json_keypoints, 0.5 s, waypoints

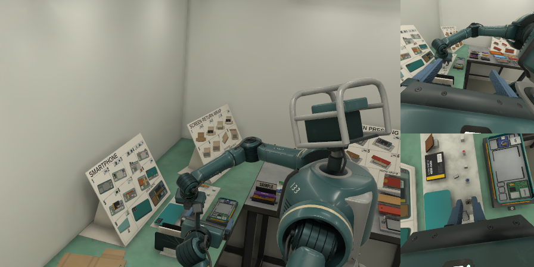R 517 -249 40, 4 -55 -83, -100 -7 1, 22. L 346 109 255, 5 -99 -10, -99 -4 -10, 110. Base. Camera 67 1150 936, 28 -89 -36, -94 -32 6
{"right": {"points": [512.9, -182.4, 139.7, 537.9, -247.4, 39.8, 496.4, -250.5, 40.0]}, "left": {"points": [339.4, 227.9, 266.8, 281.2, 105.8, 248.6, 410.4, 111.5, 261.2]}, "base": [0.0, 0.0, 0.000]}

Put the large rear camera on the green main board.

{"right": {"points": [513.1, -181.6, 118.7, 538.0, -247.3, 19.3, 496.4, -250.1, 19.4]}, "base": [0.3, -0.1, 0.000]}
